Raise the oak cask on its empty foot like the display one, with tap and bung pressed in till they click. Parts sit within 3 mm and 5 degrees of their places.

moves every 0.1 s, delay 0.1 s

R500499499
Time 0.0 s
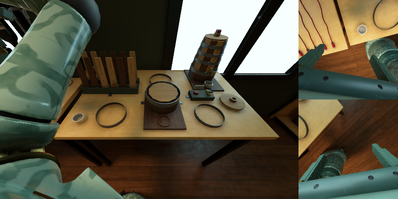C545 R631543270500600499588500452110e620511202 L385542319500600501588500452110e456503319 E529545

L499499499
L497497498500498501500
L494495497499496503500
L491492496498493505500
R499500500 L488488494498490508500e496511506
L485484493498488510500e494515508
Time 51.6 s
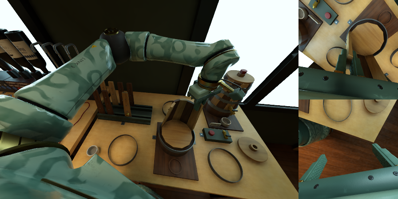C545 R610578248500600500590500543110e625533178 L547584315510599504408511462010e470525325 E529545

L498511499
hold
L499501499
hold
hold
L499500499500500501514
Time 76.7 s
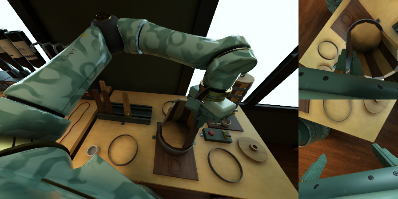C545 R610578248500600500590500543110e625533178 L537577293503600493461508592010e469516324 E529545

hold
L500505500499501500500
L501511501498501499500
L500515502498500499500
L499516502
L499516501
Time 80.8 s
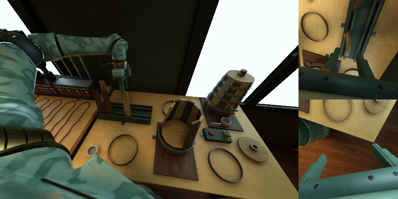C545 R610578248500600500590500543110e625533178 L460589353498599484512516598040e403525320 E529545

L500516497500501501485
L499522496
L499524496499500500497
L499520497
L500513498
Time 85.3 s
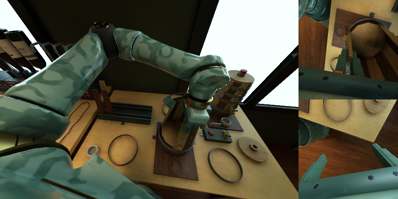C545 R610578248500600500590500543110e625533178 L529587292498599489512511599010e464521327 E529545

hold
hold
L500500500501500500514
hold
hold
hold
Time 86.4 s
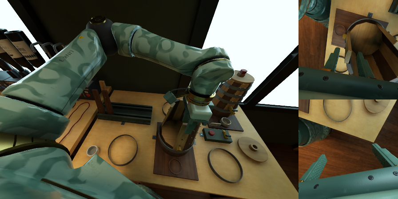C545 R610578248500600500590500543110e625533178 L528578294498599490506510599040e460515326 E529545

L463471523500466504500
L456480527500461505500
L452485528500459506500
L450490528500459506500
L450495528500460506500
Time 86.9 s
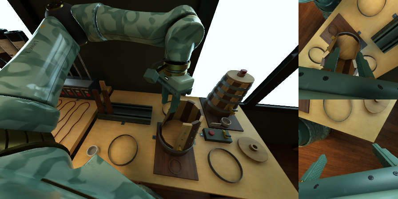C545 R610578248500600500590500543110e625533178 L507566307498599489444508583040e434511326 E529545

L450499529500460507500
L450502530500460507500
L450505530500459507500
L451507530500459506500
L451509531501459506500e462511484
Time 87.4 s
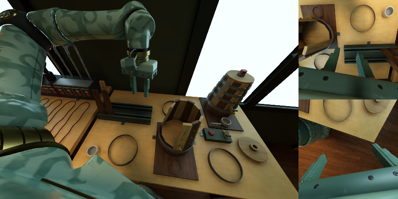C545 R610578248500600500590500543110e625533178 L481566322497599486403501524040e409517321 E529545

L451512531501459507500
L452513531500460507500
L453514532500460507500
L453515533500459507500
L454517532500459507500
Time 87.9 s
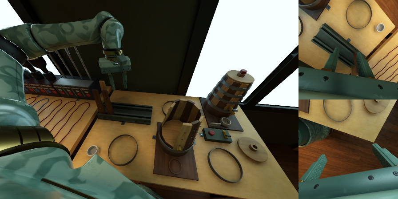C545 R610578248500600500590500543110e625533178 L457572338498599484412490453040e393525313 E529545

L454519532500459508500
L455521532501460508500
L460523528501463507500
L468524522501467506500
L477522515500474505500
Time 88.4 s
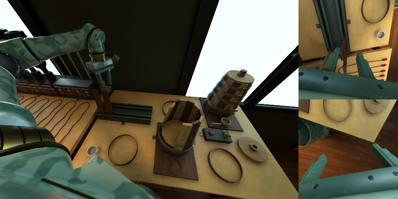C545 R610578248500600500590500543110e625533178 L434584354498598482470483406040e388531309 E529545

L486518509500482504500
L493512503501490502500
L497505501501496501500
hold
hold
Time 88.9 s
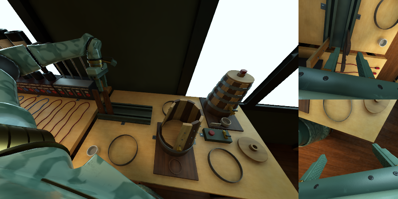C545 R610578248500600500590500543110e625533178 L430589356498598482488482402040e387533309 E529545

hold
L502507498501501500493
L503515496501502501485
L502522495
L500523496501500500497
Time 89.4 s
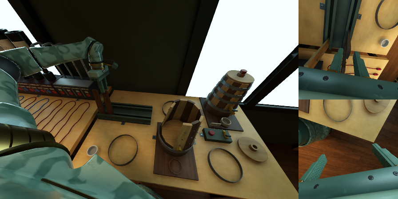C545 R610578248500600500590500543110e625533178 L431595355497599483487483402025e387534309 E529545

L499519496
L499512497500500500500
L500506498
L501502500500500500478
L500500500
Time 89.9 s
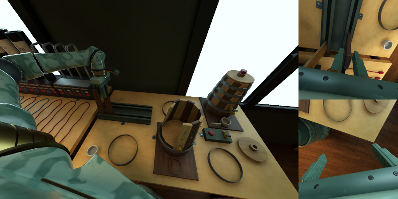C545 R610578248500600500590500543110e625533178 L431601354497599483487483402010e387536308 E529545

hold
hold
L500497500
L500489500
L503479499e499493500
L514472493501502500500e502491502
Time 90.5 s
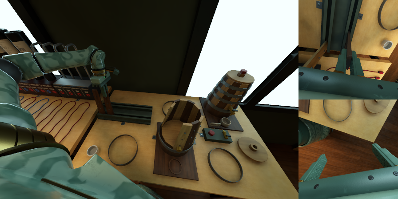C545 R610578248500600500590500543110e625533178 L431598354497599483487483402010e387535308 E529545

L527470485501504500500e504490503
L539477476501507499500e507492507
L546484470501509499500e512491510
L550489467500510499500e517490514
L550489467500510499500e521489516
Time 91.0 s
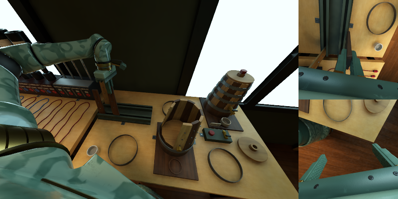C545 R610578248500600500590500543110e625533178 L451586342495599487474486404010e392530312 E529545

L550490467501510499500e525489518
L550489466501510499500
L550489465501511498500
L549489464501511498500
L549489465501510499500
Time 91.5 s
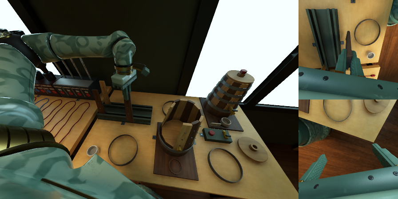C545 R610578248500600500590500543110e625533178 L474581327494599490458489410010e408524322 E529545

L550489464500510499500
L550489464500510499500e553486513
L549491463500510499500
L549493463500509499500
L548496465500506499500
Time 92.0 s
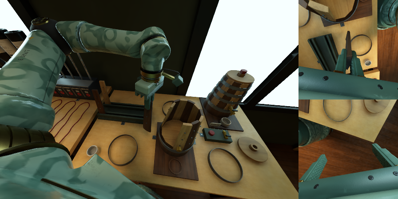C545 R610578248500600500590500543110e625533178 L500576308493600493443490419010e436517329 E529545

L543499470500503499500
L537502475
L527504483
L517504490
L508502495
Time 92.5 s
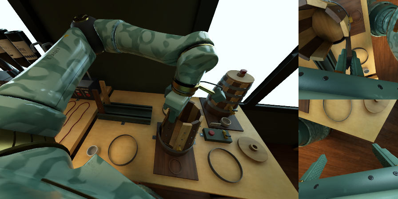C545 R610578248500600500590500543110e625533178 L518576296493600494439491421010e456518328 E529545

hold
L500500500
L500500500
hold
hold
L503503499499500501500
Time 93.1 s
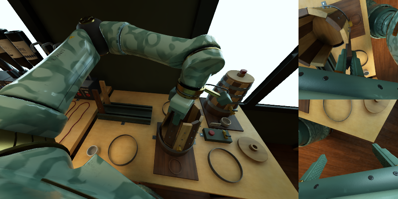C545 R610578248500600500590500543110e625533178 L519577295493600494439491421010e457518328 E529545

L505507499498500501500
L504509499
L502510499
L501512500
L501514500
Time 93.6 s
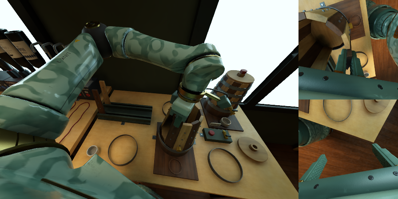C545 R610578248500600500590500543110e625533178 L521582295492599492440489421010e459521328 E529545

L501513501
L500510501
L500505501501500499500
L500501500
hold
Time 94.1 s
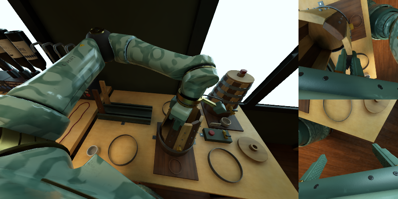C545 R610578248500600500590500543110e625533178 L521586295492599492439489421010e460524329 E529545

hold
L500500501501500499514
hold
hold
L500500499500500500500
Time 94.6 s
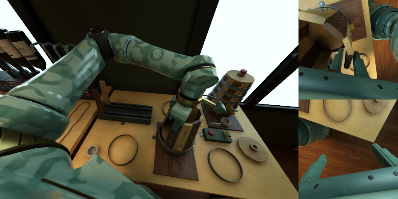C545 R610578248500600500590500543110e625533178 L521587296493599492439489421024e460524329 E529545

L500498499500500500509
L500488500
L499477503500500500507
L491470512
L480470521
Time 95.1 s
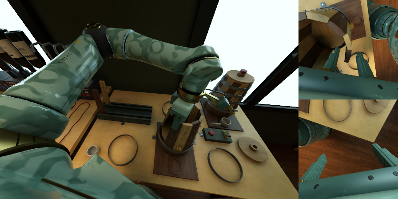C545 R610578248500600500590500543110e625533178 L520579298493599492439489421040e457519328 E529545

L467477531
L457486538
L452493540500499500500
L451496540501497500500
L451498540500494501500
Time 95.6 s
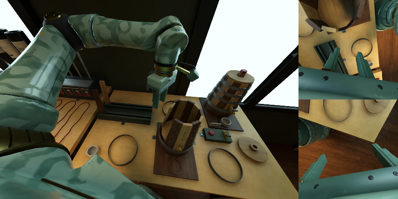C545 R610578248500600500590500543110e625533178 L497571318494599492442490419040e431516328 E529545

L451499540500492501500
L450501539500490501500
L449503539500489501500
L450505538500489501500
L450507538500489501500e468507485
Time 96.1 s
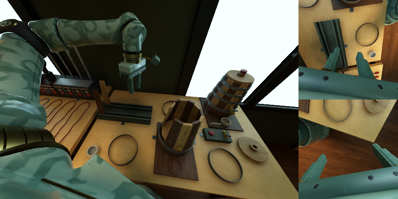C545 R610578248500600500590500543110e625533178 L471573338496599489457488410040e407520321 E529545

L451508538499490501500e473507486
L450509538499489501500e477507487
L450511538499489501500
L451512538500489502500
L452513539500489502500
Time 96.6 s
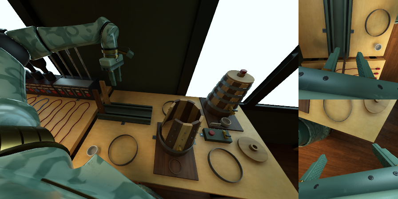C545 R610578248500600500590500543110e625533178 L448577355497599486473486405040e396524315 E529545

L452514540500490502500
L453516539500491501500
L455517538500493501500
L460516534500496501500
L468514529
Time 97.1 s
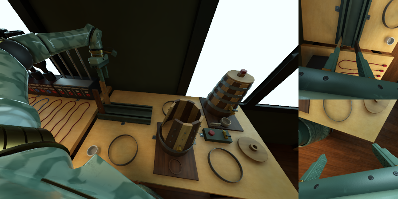C545 R610578248500600500590500543110e625533178 L423586376499599484487484402040e398527317 E529545

L478512521
L487510513
L493506506
L497502502501500501500
hold
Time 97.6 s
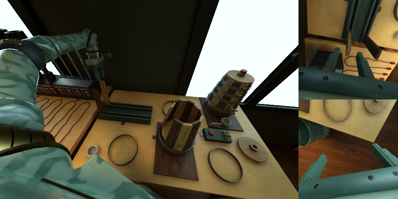C545 R610578248500600500590500543110e625533178 L418589381498599484487484402040e402529320 E529545

hold
L501507498500499501493
L501515496499499501485
L501522495
L500524496500500500497
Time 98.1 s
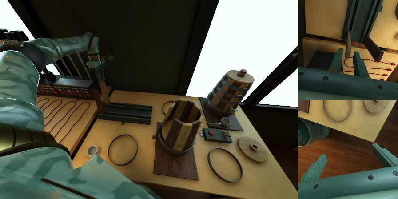C545 R610578248500600500590500543110e625533178 L418595380497599483488483402025e401531319 E529545

L499520496
L499513497
hold
L500501499500500500478
hold
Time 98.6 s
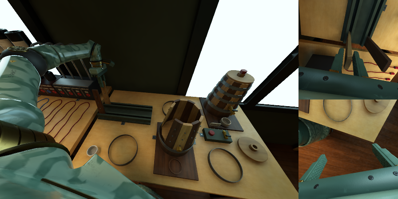C545 R610578248500600500590500543110e625533178 L418601379497599484488483402010e400534319 E529545

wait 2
L500498500
L500489501
L503478499
L514471491
L526471480501501500500e490486493
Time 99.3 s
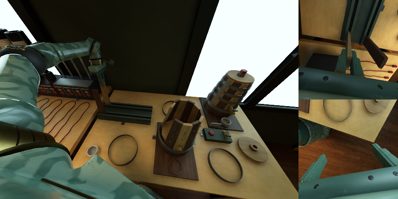C545 R610578248500600500590500543110e625533178 L419595378497599484488483402010e399531318 E529545

L538476471500507500500
L545483465500512499500
L548489463500515498500
L548490463501517498500
L548491462501518498500
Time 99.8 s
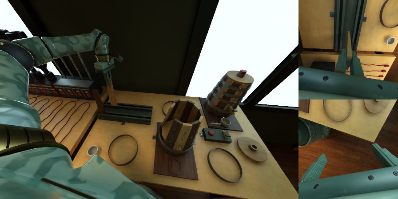C545 R610579249500600500590500543110e625533178 L441586363495599486471486405010e396528316 E529545

L548491461501519498500e510492505
L549492461500519498500e516491509
L550492461500519499500e522490512
L550492461501518499500e525490513
L550492461501519499500e530489514
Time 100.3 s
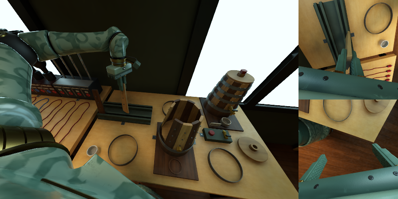C545 R610578248500600500590500543110e625533177 L466581343493599491441489420010e405522320 E529545

L549493460500519499500e537490515
L550494460500519499500e540489514
L549494460500519499500
L548493460500518499500
L549494459500518499500
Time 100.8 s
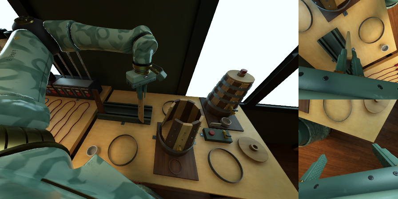C545 R610578248500600500590500543110e625533178 L493577321491600496416490446010e426516327 E529545

L547495460500517500500
L541497464499511500500
L534498469499505499500
L524501477499502499500
L515502484
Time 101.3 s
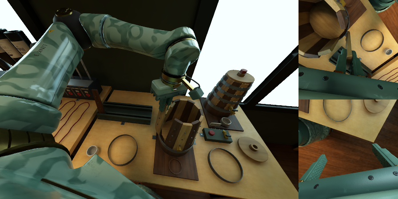C545 R610578248500600500590500543110e625533178 L512576306490600498408490461010e449514328 E529545

L507501492
L503500497
hold
hold
L501504497
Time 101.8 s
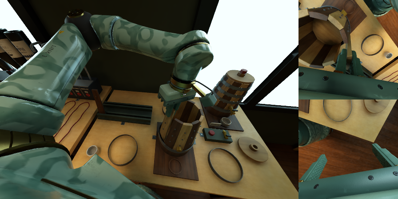C545 R610578248500600500590500543110e625533178 L515576303491600497408490461010e452515328 E529545

L503509496499500501500
L503511496
L501510498
L500512499
L501514500
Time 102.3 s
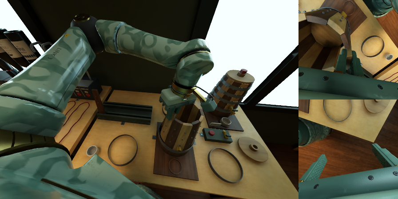C545 R610578248500600500590500543110e625533178 L516581301490599496408489461010e454518328 E529545

L501514500
L501511500
hold
L500501500
hold
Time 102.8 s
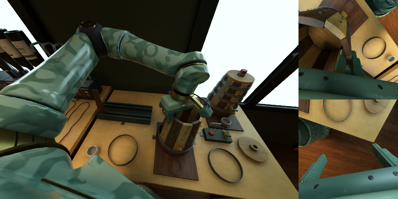C545 R610578248500600500590500543110e625533178 L516586302489599496408488461010e455521329 E529545

hold
L500500500
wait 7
L500500500500500500514
hold
hold
hold
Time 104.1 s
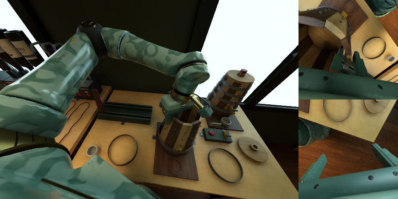C545 R610578248500600500590500543110e625533178 L516586302489599496408488461024e455521329 E529545

L500497499500500500509
L501488500500500499500
L500479503500500499507
L491472509
L479470517500498500500
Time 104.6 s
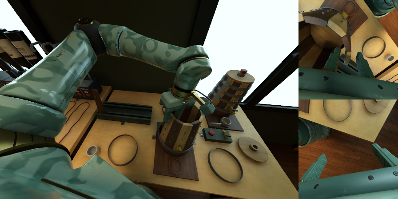C545 R610578248500600500590500543110e625533178 L516580302490599496408489462040e452516328 E529545

L464477525500493500500
L454487530500488500500
L449493533500485500500
L449496533500484500500
L449498532500483500500
